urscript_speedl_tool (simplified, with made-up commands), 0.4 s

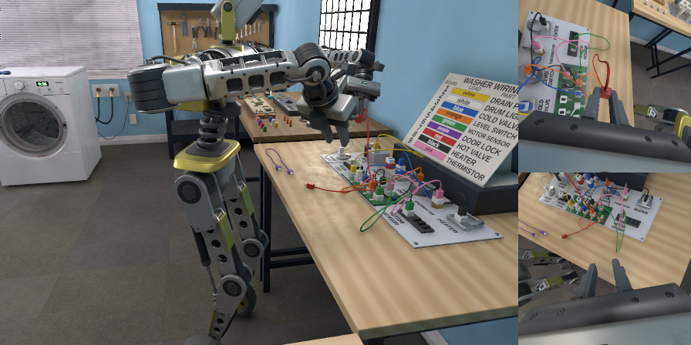R 175 240 772, 39 81 44, 75 0 -66, 28. L 314 270 1105, -14 76 -64, -98 -20 -2, 17. Base. Camera 515, 0 39 92, 100 0 0

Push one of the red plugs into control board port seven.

right: speedl(in_tool([0.000, 0.000, 0.000, 0.00, 0.00, 0.00]), a=5)
right: rq_move(190)
left: speedl(in_tool([-0.122, -0.201, 0.093, 0.40, 0.27, -0.04]), a=5)
left: rq_move(255)
set_base([0.000, 0.000, 0.000])
